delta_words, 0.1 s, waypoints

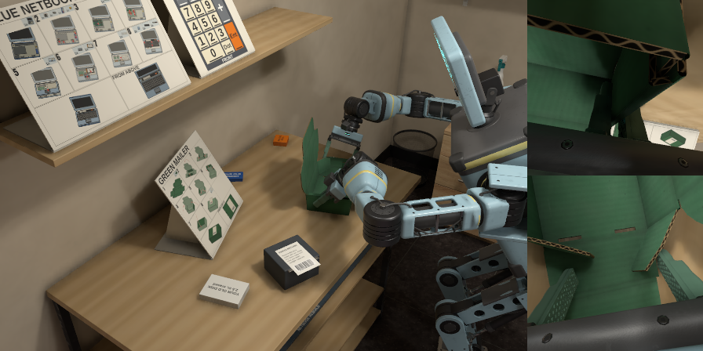R 248 1032 1641, -33 85 -41, -94 -25 24, 89. L 155 1036 1398, -62 77 16, -25 -1 -97, 9. Base. Camera 1075, -1 55 83, 100 2 0

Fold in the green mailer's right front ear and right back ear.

R right 8 up 1 near 41 tipnear 1 close 12 L down 1 near 1 tipleft 1 close 9 B500500500
